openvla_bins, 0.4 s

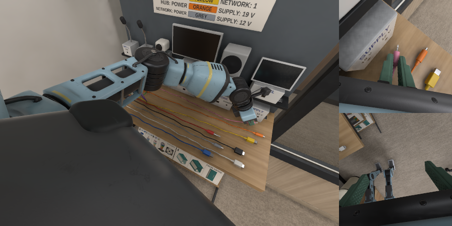R 416 166 126, 0 64 77, 71 54 -45, 110. L 357 36 601, 58 55 60, -7 76 -64, 11. Base. Head 44 50. Camera 510, 0 -64 -77

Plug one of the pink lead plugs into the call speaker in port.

128 128 128 128 128 128 255 133 122 62 128 129 129 0 128 128 128 128 128
